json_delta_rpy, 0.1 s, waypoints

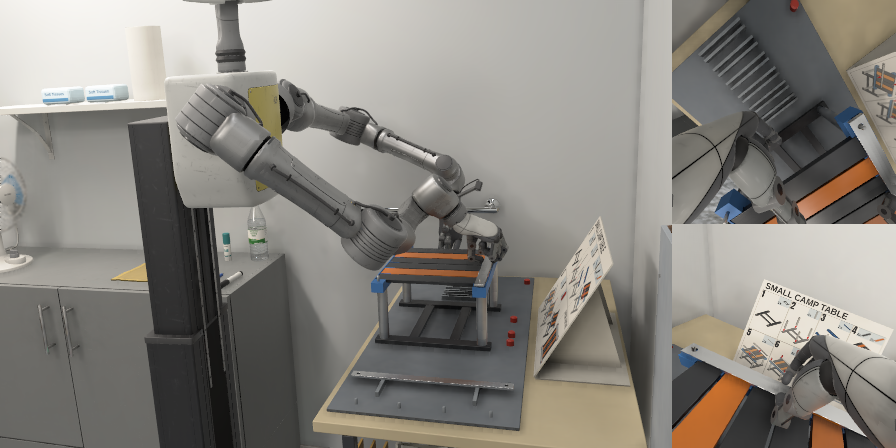R 596 220 183, 6 28 -96, 99 -12 3, 6, tips 17 36 123, 18 67 124, 7 49 67, -11 47 61. L 498 395 173, -11 -94 -33, -5 -33 94, 73, tips 9 10 133, 17 -110 135, 6 -47 80, -11 -44 71. Base. Camera 578 -1435 687, -21 95 -23, 98 20 -6

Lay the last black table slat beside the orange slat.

{"right": {"position": {"x": -0.1, "y": -0.1, "z": 0.7}, "grip": 0.00, "thumb": {"thumb_x": 2.0, "thumb_y": 11.0, "thumb_z": -4.0}, "index": {"index_x": 2.2, "index_y": -12.7, "index_z": -6.5}, "middle": {"middle_x": 0.0, "middle_y": 0.0, "middle_z": -0.1}, "ring": {"ring_x": 0.0, "ring_y": -0.1, "ring_z": 0.3}}, "left": {"position": {"x": 0.4, "y": 0.0, "z": -0.7}, "rotation": {"roll": -0.3, "pitch": 0.1, "yaw": 0.0}, "grip": 0.69, "thumb": {"thumb_x": 0.0, "thumb_y": -2.0, "thumb_z": 1.0}, "index": {"index_x": -1.0, "index_y": 0.0, "index_z": 0.0}, "middle": {"middle_x": 0.0, "middle_y": 0.0, "middle_z": -0.1}, "ring": {"ring_x": 0.0, "ring_y": -0.1, "ring_z": 0.0}}, "base": {"forward": -0.1, "left": -0.1, "turn_left": 0.0}}
